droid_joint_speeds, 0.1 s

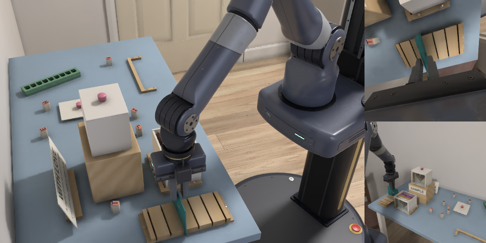R joints -8 50 76 0 54 -63, 570 75 96, 0 0 -100, -95 32 0, 14. Torso joints 507. Camera 974 644 862, -46 -63 -62, -80 59 -1

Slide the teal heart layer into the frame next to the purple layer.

[0.00, 0.00, 0.00, 0.00, 0.00, 0.00, 1.00, 0.000]
